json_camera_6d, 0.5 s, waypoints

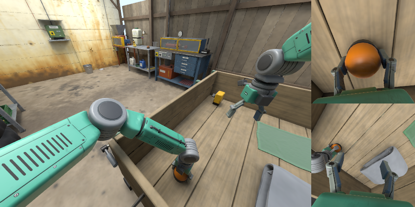R 364 55 434, 0 81 58, 98 10 -15, 90. L 135 369 551, 0 81 58, 76 37 -53, 76. Base. Camera 1210, 0 -82 -58
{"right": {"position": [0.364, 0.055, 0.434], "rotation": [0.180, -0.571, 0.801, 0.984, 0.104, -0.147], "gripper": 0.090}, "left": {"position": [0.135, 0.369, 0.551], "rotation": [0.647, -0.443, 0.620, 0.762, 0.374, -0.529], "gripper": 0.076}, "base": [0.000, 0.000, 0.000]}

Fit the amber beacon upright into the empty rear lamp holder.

{"right": {"position": [0.364, 0.055, 0.434], "rotation": [0.180, -0.571, 0.801, 0.984, 0.103, -0.148], "gripper": 0.090}, "left": {"position": [0.134, 0.223, 0.448], "rotation": [0.647, -0.444, 0.619, 0.762, 0.374, -0.529], "gripper": 0.068}, "base": [0.000, 0.000, 0.000]}
